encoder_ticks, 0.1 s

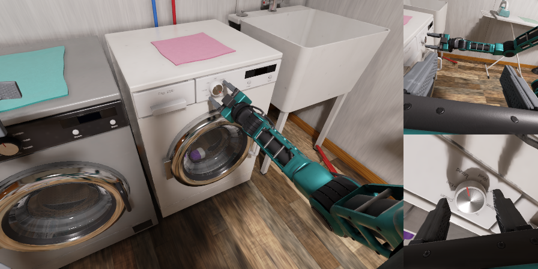R joints 24 25 -8 62 -27 6 10, 680 -385 776, 100 0 -1, -1 73 -68, 64. L joints 41 25 -10 88 112 -90 125, 481 116 991, -7 -99 -13, -100 7 1, 94. Torso joints 94. Camera 115 -37 1174, 66 -33 -67, -44 -90 0
2324,2334,1954,2756,1739,2115,2164,64,2514,2337,1938,3051,3322,1027,3476,94,94

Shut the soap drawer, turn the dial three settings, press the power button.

2285,2390,1922,2834,1768,2005,2201,64,2514,2337,1938,3050,3321,1027,3475,94,94
